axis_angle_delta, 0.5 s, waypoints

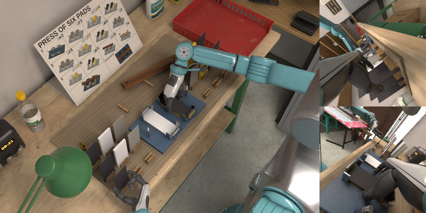R 555 -56 941, -17 1 -99, 2 100 1, 34, tips 15 13 125, 15 79 125, 6 44 67. L 490 319 980, 99 -2 -17, 2 100 -1, 39, tips 15 -9 125, 15 -84 126, 6 -43 74. Base. Camera 114 597 2107, 35 -43 -83, -79 -62 0

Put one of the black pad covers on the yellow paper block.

right position: 0.0 0.0 -0.1; rotation: 0.40 -0.54 0.74 0.4; gripper: 3.7; thumb: 0.0 -0.2 0.0; index: 0.0 0.2 0.0; middle: 0.0 0.0 0.1
left position: 0.0 0.0 0.0; gripper: 3.1; thumb: 0.0 -0.4 0.0; index: 0.0 0.6 0.0; middle: 0.0 0.0 0.0
base: 0.0 -0.1 0.0
